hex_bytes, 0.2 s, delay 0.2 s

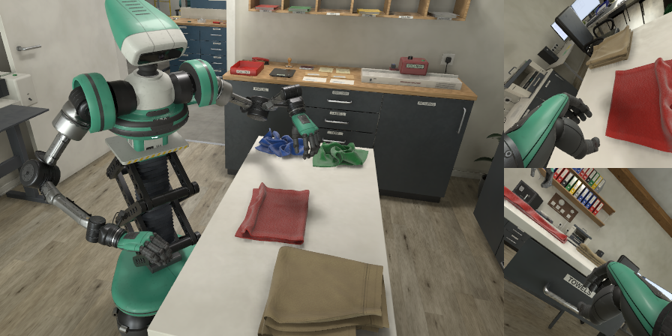R -252 772 853, 62 76 -16, 74 -64 -18, 29, tips 15 25 124, 21 68 125, 4 69 125, -13 69 121, -27 71 109. L 191 568 1192, 3 100 -4, -47 5 88, 40, tips 15 -19 124, 21 -74 125, 4 -75 125, -12 -75 121, -27 -77 109. Base. Camera 1520, 1 47 88, 100 -2 0

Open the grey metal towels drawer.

8017EF8D1800800800C6380082F7F68007DD7FB8007E87F9800800800800800800800800800800800800952800800800800800800800800800800800800800800800800800800
